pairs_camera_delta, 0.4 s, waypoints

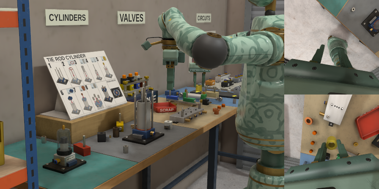R 311 -54 2113, 0 98 20, -100 -1 1, 32. L 96 -32 1291, 0 98 20, 14 -20 97, 44. Base. Camera 506, 0 -98 -20

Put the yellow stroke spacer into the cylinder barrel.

R: position x=-78 y=-17 z=-134 rotation rx=-0.3 ry=-13.6 rz=-2.8 grip=-4 | L: position x=+0 y=+0 z=+0 rotation rx=+0.1 ry=+0.0 rz=+0.0 | base forward=+0 left=+0 turn_left=+0.0
